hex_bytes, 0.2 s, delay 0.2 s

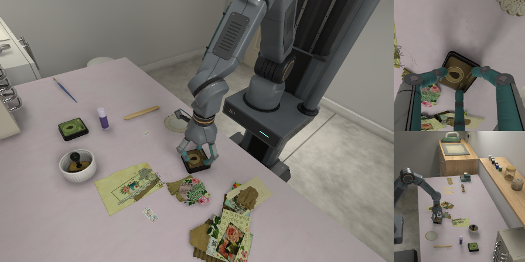R 53 537 447, -1 100 0, 94 1 35, 54, tips 0 -35 146, 31 17 146, -30 17 146. Camera 570, 7 69 72, 100 -9 0

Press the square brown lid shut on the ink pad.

801800812800800800BB780087A7DC7857B77D388A7B87D4
